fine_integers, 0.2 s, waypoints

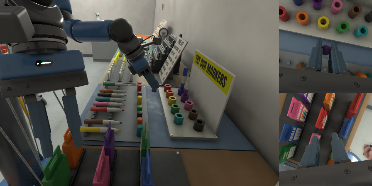R 352 -379 175, 22 -38 -90, -86 -50 0, 27. L 522 -3 101, 57 2 -82, 4 -100 0, 18. Base. Camera 453 -543 346, 2 88 -47, 100 0 5
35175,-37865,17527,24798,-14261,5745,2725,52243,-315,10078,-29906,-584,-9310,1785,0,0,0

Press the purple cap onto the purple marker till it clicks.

35219,-37895,17540,24797,-14259,5736,2725,60314,2608,15350,-29946,-91,-9375,0,-2,15,0
